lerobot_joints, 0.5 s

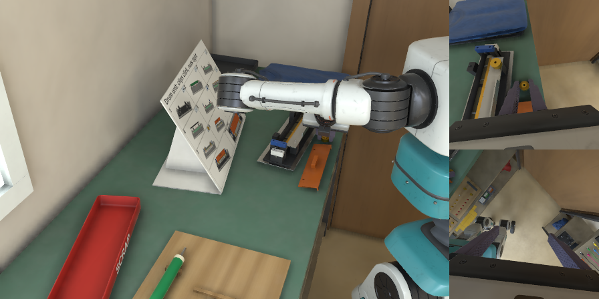R joints -2 114 35 122 -52 103 -136, 290 -331 321, 0 0 -100, 0 -100 0, 128. L joints 79 50 -109 123 30 -48 65, 471 102 18, 53 -35 -77, -56 -83 0, 24. Torso joints 363. Base. Camera -620 752 782, 80 -24 -55, -28 -96 1
{"right_j1.pos": -1.7, "right_j2.pos": 113.5, "right_j3.pos": 35.2, "right_j4.pos": 121.6, "right_j5.pos": -51.8, "right_j6.pos": 102.7, "right_j7.pos": -136.0, "right_grip.pos": 100, "left_j1.pos": 78.8, "left_j2.pos": 49.8, "left_j3.pos": -109.2, "left_j4.pos": 123.4, "left_j5.pos": 30.0, "left_j6.pos": -47.7, "left_j7.pos": 64.6, "left_grip.pos": 19, "t1.pos": 363.1, "forward.pos": 0.0, "left.pos": 0.0, "turn_left.pos": 0.0}

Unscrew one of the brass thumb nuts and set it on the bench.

{"right_j1.pos": -1.6, "right_j2.pos": 113.5, "right_j3.pos": 35.2, "right_j4.pos": 121.6, "right_j5.pos": -51.8, "right_j6.pos": 102.8, "right_j7.pos": -136.0, "right_grip.pos": 100, "left_j1.pos": 80.0, "left_j2.pos": 50.2, "left_j3.pos": -108.8, "left_j4.pos": 124.5, "left_j5.pos": 31.7, "left_j6.pos": -48.6, "left_j7.pos": 64.1, "left_grip.pos": 0, "t1.pos": 363.1, "forward.pos": -0.1, "left.pos": -0.1, "turn_left.pos": 0.0}
